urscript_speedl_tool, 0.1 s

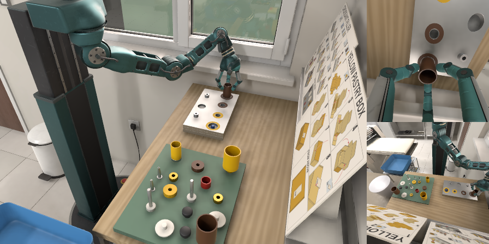R 209 708 1194, 0 100 0, -78 0 63, 42, tips 0 -30 152, 25 15 153, -25 15 152. Base. Camera 810, 0 61 79, 100 1 0

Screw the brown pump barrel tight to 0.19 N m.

speedl(in_tool([0.000, 0.000, 0.000, 0.00, 0.00, -1.98]), a=5)
rq_move(178)
set_thumb([0.000, 0.000, 0.000])
set_index([0.000, 0.000, 0.000])
set_middle([-0.012, 0.007, 0.000])
set_base([0.000, 0.000, 0.00])
